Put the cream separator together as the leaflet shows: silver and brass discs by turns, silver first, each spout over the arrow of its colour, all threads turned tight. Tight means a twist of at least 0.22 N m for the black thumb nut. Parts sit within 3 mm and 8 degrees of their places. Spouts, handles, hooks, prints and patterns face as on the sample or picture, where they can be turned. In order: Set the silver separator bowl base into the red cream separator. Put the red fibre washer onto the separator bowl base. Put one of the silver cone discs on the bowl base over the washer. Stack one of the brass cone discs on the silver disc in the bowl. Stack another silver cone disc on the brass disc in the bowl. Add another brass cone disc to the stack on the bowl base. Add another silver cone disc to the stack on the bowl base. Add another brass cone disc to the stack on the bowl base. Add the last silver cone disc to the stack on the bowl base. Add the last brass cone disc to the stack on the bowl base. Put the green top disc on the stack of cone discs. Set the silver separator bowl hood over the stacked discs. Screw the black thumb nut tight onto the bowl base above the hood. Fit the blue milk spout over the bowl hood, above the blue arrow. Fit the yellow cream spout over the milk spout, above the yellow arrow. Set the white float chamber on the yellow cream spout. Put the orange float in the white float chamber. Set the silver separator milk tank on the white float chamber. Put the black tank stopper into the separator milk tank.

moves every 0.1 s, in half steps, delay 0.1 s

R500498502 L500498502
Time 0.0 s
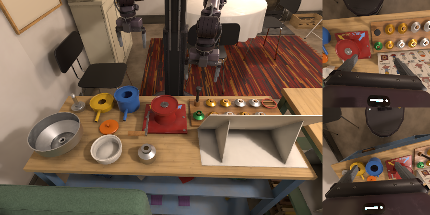C545 R460602461500600500598500479110e462562550 L536616407500600500598500479110e560562495

B504499506
B514498520
B526496538
B536495551
B539494556
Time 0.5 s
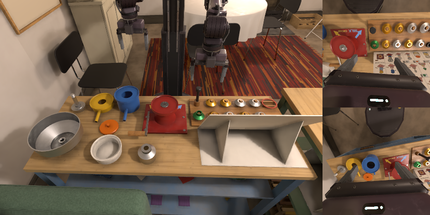C545 R464602451500600500599500487110e459562541 L544615404500600500599500487110e560562492

B536495551
B527496539
B514498521
hold
hold
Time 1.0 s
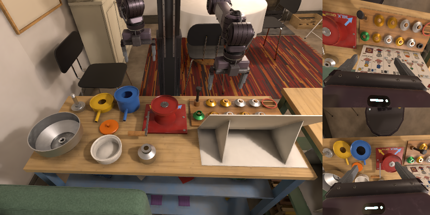C545 R472602428500600501600500502110e454562517 L559616393500600501600500502110e562563486

hold
hold
hold
hold
hold
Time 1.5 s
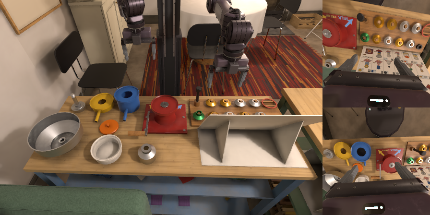C545 R472602430500600501600500501110e454562517 L558616394500600500600500501110e562562485

R500498508
hold
hold
L500498498
L499494486496506498500
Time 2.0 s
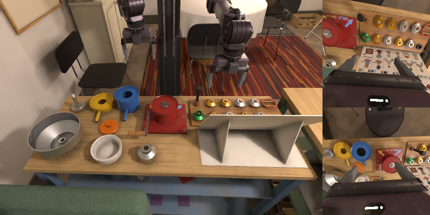C545 R472602431500600500600500501110e454562517 L558615395500600500600500501110e562562485

L498488470488514493500
R500498502 L496478452480524491500
L493468434475532489500
L488458419471542484500
L479450409465550480500
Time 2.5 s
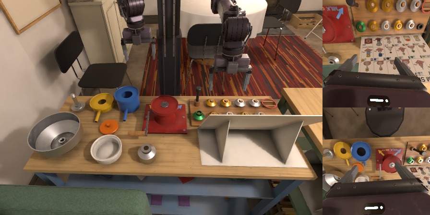C545 R472602430500600500600500501110e454562517 L557610382506598484598491481110e566561481

L471444402461558478500
L463440404461568474500e551474451
L454440412463574472500e559466447
L452448425465578470500e561458447
L455458444470580468500e565452451
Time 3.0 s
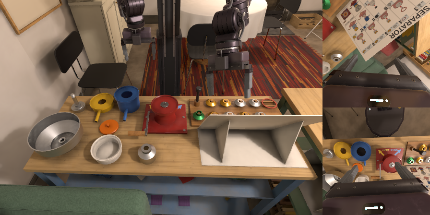C545 R472602430500600500600500501110e454562517 L548595356506584447564456438110e579555469

L470470464476576469500e568444455
L493482484484566469500e572438460
L522494499492554470500e574430466
L551506515499544472500e575424476
L577516528507536474500e575420486
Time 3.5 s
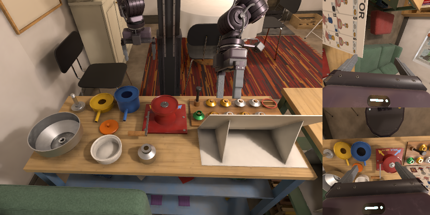C545 R472602430500600500600500501110e454562517 L546590349492575434502434425110e599539458

L602528541513530477500e570420496
L625534556519522477500e568420507
L643534571525514479500e561424517
L652532586531506484500e555428525
L653528598533500488500e549432531
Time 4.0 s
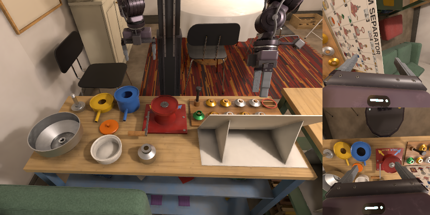C545 R472602430500600500600500501110e454562517 L579599363496586450472451417110e619517459

L651524608533494490500e542440536
L640518615532490494500e536448540
L622512620532486498500e530456540
L604508619530482502500e526464543
L586506615526482503500e520472539
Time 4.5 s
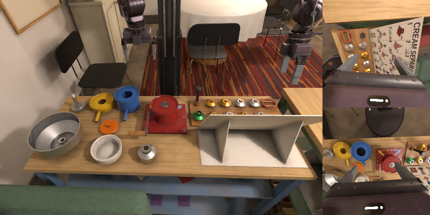C545 R472602430500600500600500501110e454562517 L618605394504598478478480405110e631501471

L569504606522482503500e516476537
L551502593520484505500e512482535
L536500578516486505500e509488526
L525500559512490505500e505492518
L514500543508494502500
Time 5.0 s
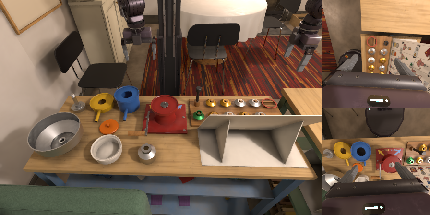C545 R472602430500600500600500501110e454562517 L634606419501600497494497400110e636495482

L507500524506496500500
L500498508502498500500
hold
hold
hold
hold
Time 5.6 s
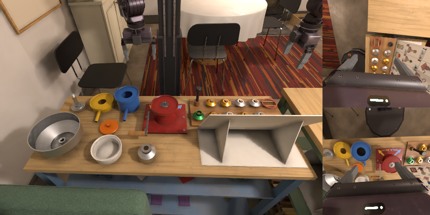C545 R472602430500600500600500501110e454561517 L635606423500600500496500400110e636494485

hold
L498496502
L496496504
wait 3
R498498500
R503496490496496500500
R507492478490488501500
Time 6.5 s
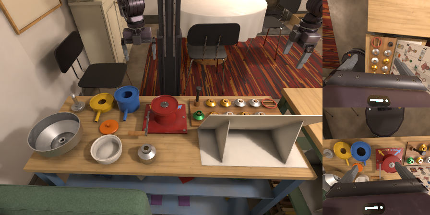C545 R472602430500600500600500501110e454561517 L635606423500600500496500400110e636494485

R512486465484480503500
R519482451480474503500
R523476439476468505500
R529472433472460507500
R536468430468454508500
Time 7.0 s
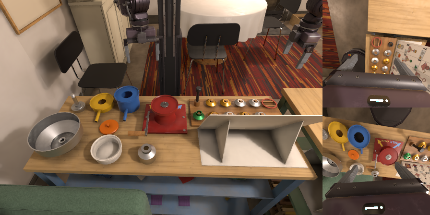C545 R477598418498599484598505521110e448563509 L635606424500600500496500400110e636494485

R542466428465448510500
R544466430465442512500
R541468436467438516500
R537474446469434520500e434476425
R528484453471432525500e430466424
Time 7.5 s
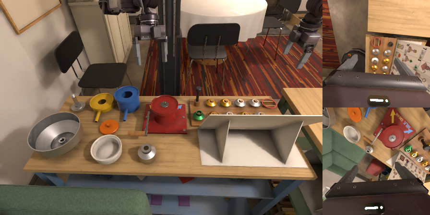C545 R488590399503589455573529562110e432561491 L635606423500600500496500400110e636494485

R514494463475432527500e426452422
R492506470480434531500e426440426
R467518474488436535500e425430434
R439528481494440538500e427420442
R409532485500448538500e428412454 L498498502
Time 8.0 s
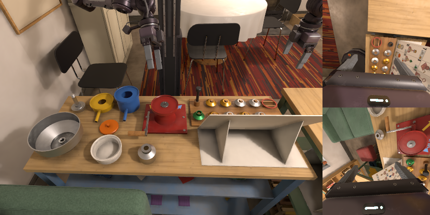C545 R489590388513581442513556582110e411547471 L635606423500600500496500400110e636494485

R378534490508454538500e432408468
R354528497514462537500e437404481
R334520506518472535500e440406495
R321510517520480531500e446406507
R316502529525486527500e453414518
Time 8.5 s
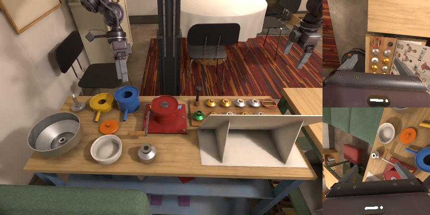C545 R455598386504589454460544581110e392521464 L635606423500600500496500400110e636494485

R318492543527494521500e458422530
R325484555527500513500e464432540
R340480566526506509500e470444547
R360480575524508503500e475452549
R380480578522510499500e479458549
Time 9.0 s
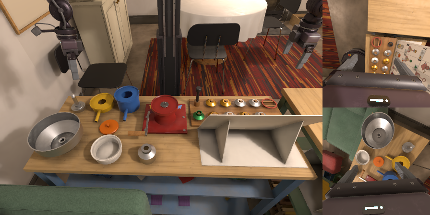C545 R406596398490597476451516586110e380500475 L635606423500600500496500400110e636494485

R402482579520512495500e484468547
R422484576516514493500
R440488571514514491500
R457490564510512491500
R469492553508510490500
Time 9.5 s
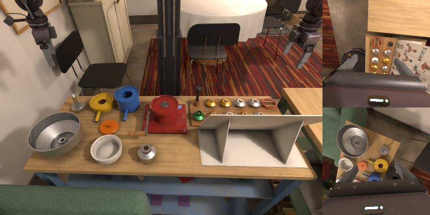C545 R381591419494600495461503592110e376492489 L635606423500600500496500400110e636494485

R480494541506506492500
R487498527504504494500
R493498516
R498498508502502500500
hold
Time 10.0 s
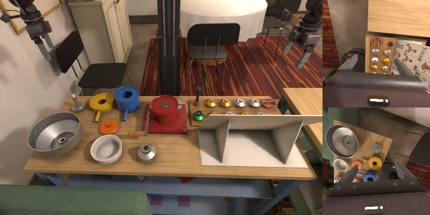C545 R375590428500600500467500594110e375490496 L635606423500600500496500400110e636494485

hold
hold
hold
R502498504
hold
hold
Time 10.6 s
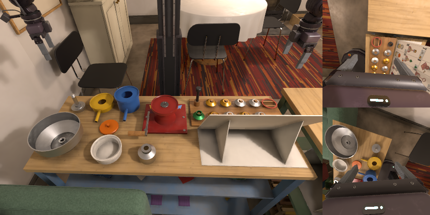C545 R376590429500600500467499595110e375490496 L635606423500600500496500400110e636494485

hold
R500502502 L500502502
R500510502e500510498 L500508502e498510496
R500520502e500522498 L500518502e500522496
R500528502e500532498 L500528502e500532498
R500536502e500538498 L500538502e498540496
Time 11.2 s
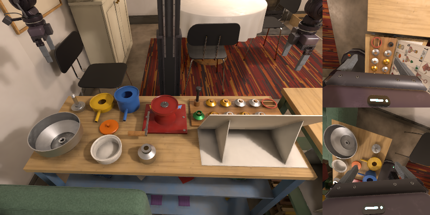C545 R376594429500600500467500595110e375492496 L635609423500600500496500400110e636496485

R500546502e500542496 L502546502e498544494
R500550502e500544494 L502550502e498546492
R500544502e500542496 L500544502e498544494
R500538502e500542498 L498540502e498542496
R500542502e500542498 L500542502e498542494
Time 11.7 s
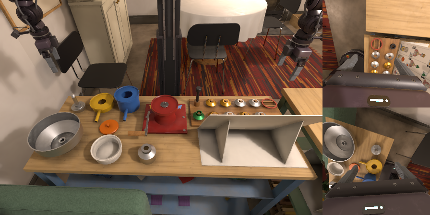C545 R375606429500600500467500595110e375504495 L635622423500600500496500400110e636508484

R500540504e500542498 L500540502e498542496
R500538502e500542498 L500538502e498542496
R500540502e500542496 L500540502e498542496
R502540502e500542496 L500538502e498542496
R502538502e500542498 L500538502e498542496
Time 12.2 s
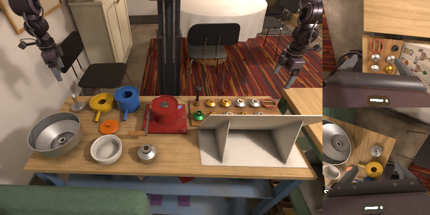C545 R375618429500600500467499595110e375515495 L635634423500600500496500400110e636519484

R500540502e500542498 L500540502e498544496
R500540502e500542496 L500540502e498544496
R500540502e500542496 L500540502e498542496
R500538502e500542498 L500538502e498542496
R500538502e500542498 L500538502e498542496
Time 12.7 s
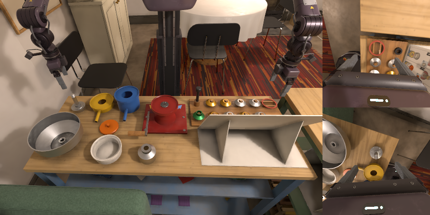C545 R376629429500600500467499595110e375527495 L635645423500600500496500400110e636531484

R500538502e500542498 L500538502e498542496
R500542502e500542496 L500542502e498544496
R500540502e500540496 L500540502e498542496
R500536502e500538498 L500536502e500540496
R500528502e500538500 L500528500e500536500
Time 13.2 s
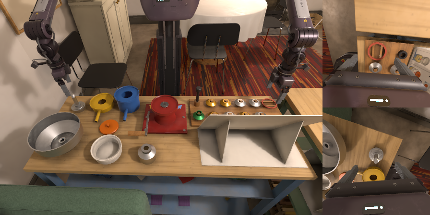C545 R375640429500600500467500595110e375538495 L635656423500600500496500400110e636542484

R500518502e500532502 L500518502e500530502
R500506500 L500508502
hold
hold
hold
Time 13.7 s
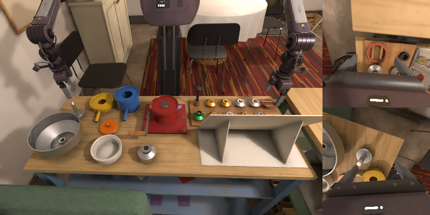C545 R375644429500600500467500595110e375544496 L635660423500600500496500400110e636548485

hold
R507502484
R512500465498500500460
R517500451498500500460
R517500447500500500460
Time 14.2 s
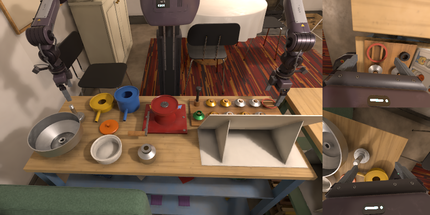C545 R377644423500600500468500595110e376545492 L635660423500600500496500400110e636548485

R512500459
R507500472
R505498488498500500460
R502498500498500500460
R500498502498500500472
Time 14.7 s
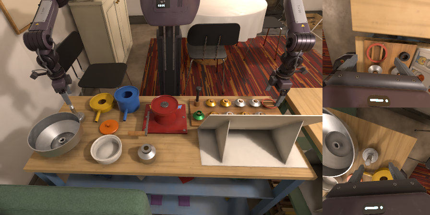C545 R380644415500600500467500595070e377546483 L635660423500600500496500400110e636548485

R500500502
hold
hold
hold
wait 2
R502498492500480500500
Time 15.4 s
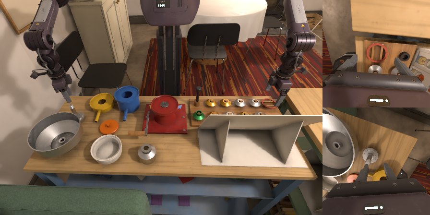C545 R380644415500600499467501595045e377546483 L635660423500600500496500400110e636548485

R505498482502458500500
R505498474502446500500
R507498472500442498500
R507498480500454498500
R503498488500470500500
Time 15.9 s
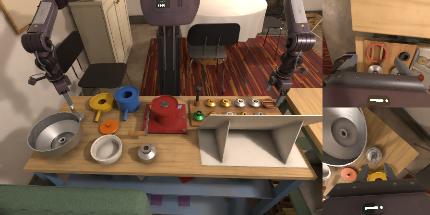C545 R381644409501600500435500576045e379547478 L635660423500600500496500400110e636548485

R500498496500484502500
hold
hold
hold
hold
R500522502498500500500
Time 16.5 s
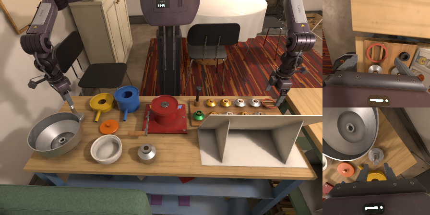C545 R381644408500600501424500566045e379547476 L635660423500600500496500400110e636548485

R502544502
R502554502 L500498502
R500554500
R500550502
R500542502
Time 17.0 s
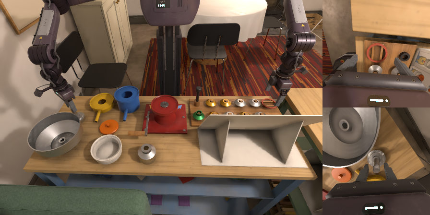C545 R381656407500600500424500565045e380551473 L635660423500600500496500400110e636548485

R500524502
hold
hold
R500498502498500500465
hold
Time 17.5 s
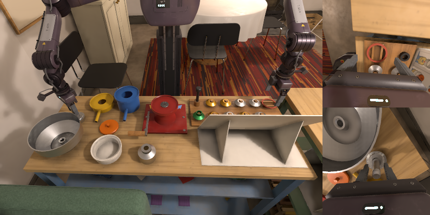C545 R382661408500600500424500565045e381553471 L635660423500600500496500400110e636548485

hold
R500498502
hold
hold
hold
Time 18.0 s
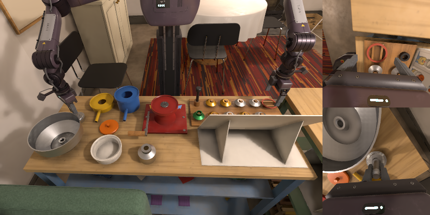C545 R381661408500600499424501565019e381553472 L635660423500600500496500400110e636548485

hold
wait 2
R500474502
R500446500
R500416500
R500398504
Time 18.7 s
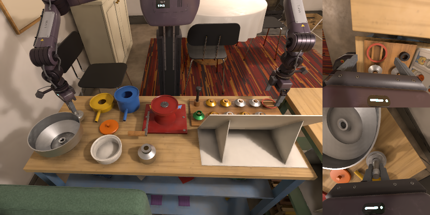C545 R381656407500600499424501565019e380551474 L635660423500600500496500400110e636548485

R508394502
R520406501500502498500
R552434499500506498500
R582464498502508500500
R600484499502508500500
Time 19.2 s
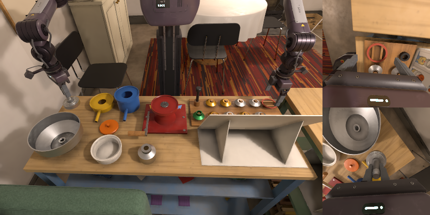C545 R387632408501600499426501567019e378545479 L635660424500600500496500400110e636548485

R604492499500508500500
R606494501500508500500e514500459
R606494499500510500500e519488451
R606494499500510498500e523478445 Le500498494
R606494499500508498500e529472439 Le498502494
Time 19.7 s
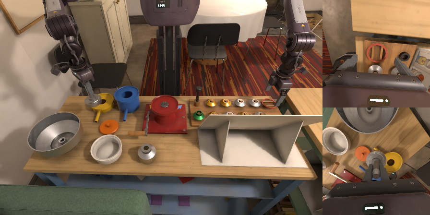C545 R415629407500600500432500573019e381545470 L635660423500600500496500400110e636548485

R604492499500508500500e537468436
R604492499500510500500e544462432
R602494501500510500500e556462429
R604494501500510500500e562472429
R604494501500510500500e565478433
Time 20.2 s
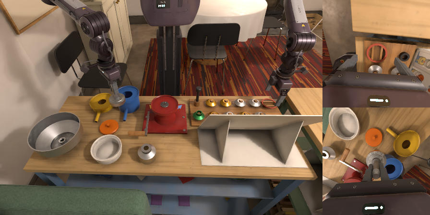C545 R444628406500600500438500579019e392536452 L635660423500600500496500400110e636548485

R604492499500508498500e571478438
R602492499500508498500e577484442
R602494499500510498500
R602494499498510500500e587494450
R600494501498510500500e592486457
